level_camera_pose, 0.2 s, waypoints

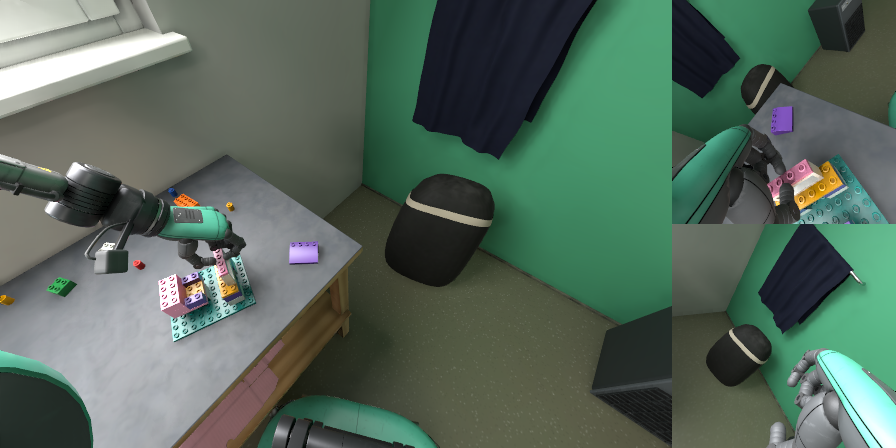R 351 153 137, 0 100 1, 21 -1 98, 28, tips 16 17 107, 16 76 108, 7 43 74, -10 40 66, -22 40 59. L -236 421 248, -7 100 -7, -89 -9 -45, 5, tips 18 -32 107, 19 -58 107, 6 -45 63, -10 -43 56, -22 -42 51. Base. Head 12 40. Camera 508, -4 79 61, 100 5 0
R588538284500600501521499598028t500500500i500500500m500500500r500500500l500500500 L441605312493600493411491455005t500500500i500500500m500500500r500500500l500500500 B500500500 E500500

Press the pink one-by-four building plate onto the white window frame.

R588538284499600500520500598028t499500500m500500498 L441605312495600494411493455005t500501500
